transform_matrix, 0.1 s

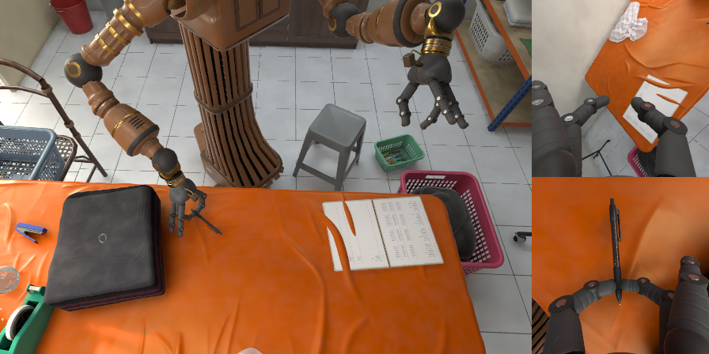R 390 -514 831, 45 -2 -90, 14 -99 9, 5, tips 0 -15 129, 23 88 140, 0 8 130, -23 91 138. L 773 -70 1285, 39 -63 -67, -82 9 -57, 31, tips 0 25 145, 23 -101 131, 0 -24 147, -23 -99 133. Camera 928 -683 1878, -39 36 -84, 68 74 0
right matrix: 0.885 0.139 0.445 0.390 0.166 -0.986 -0.022 -0.514 0.436 0.093 -0.895 0.831; gripper: 0.005; thumb: 0.000 -0.015 0.129; index: 0.023 0.088 0.140; middle: 0.000 0.008 0.130; ring: -0.023 0.091 0.138
left matrix: -0.421 -0.817 0.394 0.773 -0.768 0.090 -0.634 -0.070 0.482 -0.570 -0.665 1.285; gripper: 0.031; thumb: 0.000 0.025 0.145; index: 0.023 -0.101 0.131; middle: 0.000 -0.024 0.147; ring: -0.023 -0.099 0.133

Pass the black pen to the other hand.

right matrix: 0.882 0.195 0.430 0.417 0.222 -0.975 -0.015 -0.496 0.416 0.109 -0.903 0.872; gripper: 0.000; thumb: 0.000 -0.013 0.128; index: 0.023 0.089 0.139; middle: 0.000 0.004 0.128; ring: -0.023 0.090 0.139
left matrix: -0.421 -0.817 0.394 0.774 -0.769 0.091 -0.633 -0.071 0.482 -0.570 -0.666 1.284; gripper: 0.032; index: 0.023 -0.103 0.129; ring: -0.023 -0.103 0.128
